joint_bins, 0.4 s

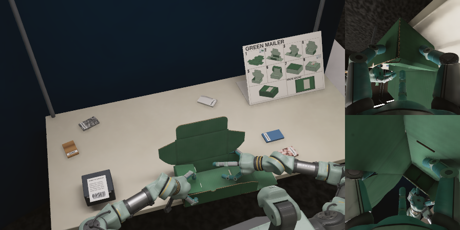R joints 52 54 -67 113 -130 26 84, 559 -113 63, 59 72 -37, -80 57 -17, 97, tips 0 -57 147, 49 28 147, -49 28 147. L joints 82 45 -87 122 -127 64 128, 490 66 74, 32 -52 -79, 48 81 -34, 81, tips 0 49 147, 43 -24 147, -41 -24 146. Torso joints 255. Base. Camera -369 395 1409, 67 -22 -70, -35 -94 -4

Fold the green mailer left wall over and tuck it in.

129 128 128 129 128 129 128 193 128 128 128 128 128 128 128 128 128 151 109 107 135 103 170 156 125 128 124 127 123 131 127 133 131 127 126 128 128 128
